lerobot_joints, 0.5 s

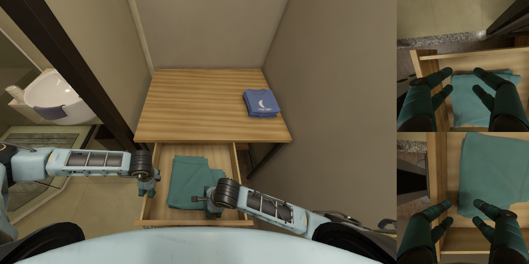R joints 6 34 -66 126 19 -87 68, 221 -48 173, 3 15 -99, 100 5 4, 37, tips 18 -26 131, 19 26 131, -19 26 131, -19 -27 131. L joints 66 55 -111 126 -127 75 76, 286 203 193, -4 12 -99, 99 -10 -5, 36, tips 18 26 131, 19 -26 131, -19 -27 131, -19 27 131. Torso joints 780. Base. Head 0 55. Camera 124 1 827, 57 0 -82, 0 -100 0
{"right_j1.pos": 5.6, "right_j2.pos": 34.0, "right_j3.pos": -66.1, "right_j4.pos": 125.9, "right_j5.pos": 19.3, "right_j6.pos": -87.2, "right_j7.pos": 68.2, "right_grip.pos": 33, "right_thumb_x.pos": 18.3, "right_thumb_y.pos": -26.5, "right_thumb_z.pos": 131.0, "right_index_x.pos": 18.6, "right_index_y.pos": 26.4, "right_index_z.pos": 131.1, "right_middle_x.pos": -18.6, "right_middle_y.pos": 26.2, "right_middle_z.pos": 131.0, "right_ring_x.pos": -18.6, "right_ring_y.pos": -26.6, "right_ring_z.pos": 131.1, "left_j1.pos": 66.1, "left_j2.pos": 55.0, "left_j3.pos": -111.2, "left_j4.pos": 126.2, "left_j5.pos": -126.7, "left_j6.pos": 74.6, "left_j7.pos": 75.5, "left_grip.pos": 32, "left_thumb_x.pos": 18.5, "left_thumb_y.pos": 26.0, "left_thumb_z.pos": 130.9, "left_index_x.pos": 18.6, "left_index_y.pos": -26.0, "left_index_z.pos": 131.3, "left_middle_x.pos": -18.6, "left_middle_y.pos": -26.6, "left_middle_z.pos": 130.9, "left_ring_x.pos": -18.6, "left_ring_y.pos": 26.6, "left_ring_z.pos": 131.0, "t1.pos": 780.4, "forward.pos": 0.0, "left.pos": 0.0, "turn_left.pos": 0.0, "pan.pos": 0.0, "tilt.pos": 55.0}

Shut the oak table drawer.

{"right_j1.pos": 3.9, "right_j2.pos": 32.5, "right_j3.pos": -71.8, "right_j4.pos": 129.9, "right_j5.pos": 7.0, "right_j6.pos": -91.9, "right_j7.pos": 73.8, "right_grip.pos": 33, "right_thumb_x.pos": 18.4, "right_thumb_y.pos": -26.8, "right_thumb_z.pos": 130.7, "right_index_x.pos": 18.6, "right_index_y.pos": 26.3, "right_index_z.pos": 131.1, "right_middle_x.pos": -18.6, "right_middle_y.pos": 26.6, "right_middle_z.pos": 130.7, "right_ring_x.pos": -18.6, "right_ring_y.pos": -27.0, "right_ring_z.pos": 130.6, "left_j1.pos": 70.5, "left_j2.pos": 68.3, "left_j3.pos": -108.1, "left_j4.pos": 125.1, "left_j5.pos": -119.2, "left_j6.pos": 67.1, "left_j7.pos": 58.6, "left_grip.pos": 32, "left_thumb_x.pos": 18.5, "left_thumb_y.pos": 26.1, "left_thumb_z.pos": 130.9, "left_index_x.pos": 18.6, "left_index_y.pos": -26.0, "left_index_z.pos": 131.2, "left_middle_x.pos": -18.6, "left_middle_y.pos": -27.0, "left_middle_z.pos": 130.6, "left_ring_x.pos": -18.6, "left_ring_y.pos": 27.0, "left_ring_z.pos": 130.4, "t1.pos": 780.3, "forward.pos": -0.1, "left.pos": 0.1, "turn_left.pos": 0.0, "pan.pos": 0.0, "tilt.pos": 55.0}
